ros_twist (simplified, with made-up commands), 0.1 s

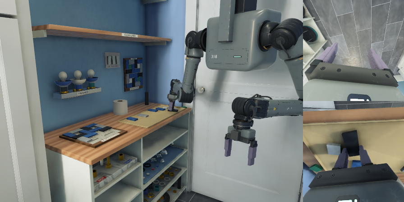R -126 -649 27, 8 -13 -99, 87 50 0, 36. L 268 218 55, 9 5 -99, 2 100 5, 94. Base. Camera 1032 674 465, -57 -79 -21, -81 59 0

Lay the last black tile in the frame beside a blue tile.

right_twist: {linear: {x: 0.038, y: 0.001, z: 0.064}, angular: {x: 0.00, y: 0.00, z: 0.00}}
right_gripper: {position: 0.001}
left_twist: {linear: {x: 0.000, y: 0.000, z: 0.000}, angular: {x: 0.00, y: 0.00, z: 0.00}}
left_gripper: {position: 0.094}
cmd_vel: {linear: {x: 0.000, y: 0.000}, angular: {z: 0.00}}
